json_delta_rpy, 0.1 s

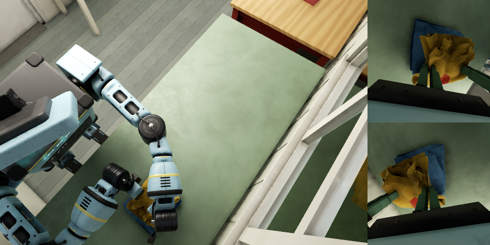R 438 17 135, 26 -1 -97, -96 8 -26, 6. L 554 12 134, -27 3 -96, -96 8 28, 7. Base. Camera 676 57 1180, -24 28 -93, 81 59 -3

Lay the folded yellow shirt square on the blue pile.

{"right": {"position": {"x": -0.3, "y": -2.1, "z": -4.4}}, "left": {"position": {"x": 0.1, "y": -2.6, "z": -5.0}, "grip": 0.04}}
